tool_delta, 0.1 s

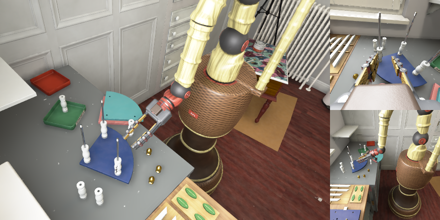R -28 715 544, -62 49 -61, -74 -11 67, 44. Base. Camera 1628, 10 70 71, 99 -14 0

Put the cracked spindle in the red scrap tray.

R499480528504496509500
